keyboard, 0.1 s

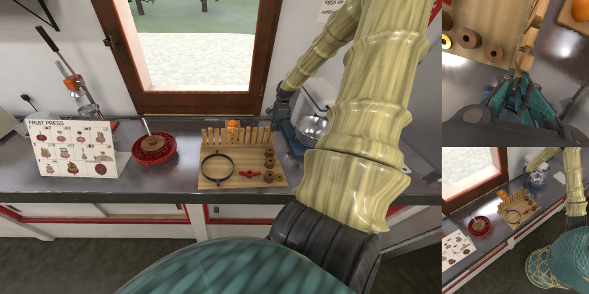R 307 595 751, 1 100 0, -4 0 100, 11. Base. Head -40 45. Camera 753, 0 71 71, 100 0 0

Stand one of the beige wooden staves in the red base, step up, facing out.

> d1 r9 x11
